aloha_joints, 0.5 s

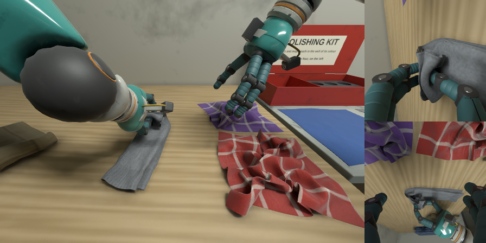R joints 61 49 -39 96 90 -82 -130, 483 -100 945, 0 50 -86, -100 -1 0, 125, tips 0 -72 145, 12 70 147, -12 70 146. L joints 110 34 -130 118 -161 67 -38, 512 93 869, 79 -6 -61, -61 5 -79, 7, tips 0 11 145, 12 -13 147, -12 -12 147. Torso joints 480. Base. Head 0 33. Camera 197 0 1054, 84 0 -54, 0 -100 0
[1.924, 0.591, -2.277, 2.053, -2.812, 1.163, -0.671, 0.06, 0.000, 0.011, 0.145, 0.012, -0.013, 0.147, -0.012, -0.012, 0.147, 1.073, 0.849, -0.687, 1.678, 1.570, -1.436, -2.261, 0.99, 0.000, -0.072, 0.145, 0.012, 0.070, 0.147, -0.012, 0.070, 0.146, 0.480, 0.000, 0.000, 0.000, 0.000, 0.576]

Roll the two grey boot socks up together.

[2.109, 0.333, -2.550, 2.070, -2.866, 1.065, -0.296, 0.00, 0.000, 0.007, 0.143, 0.012, -0.007, 0.145, -0.012, -0.007, 0.145, 1.072, 0.846, -0.689, 1.675, 1.569, -1.435, -2.262, 1.00, 0.000, -0.072, 0.145, 0.012, 0.070, 0.147, -0.012, 0.071, 0.146, 0.480, 0.000, 0.000, 0.000, 0.000, 0.576]
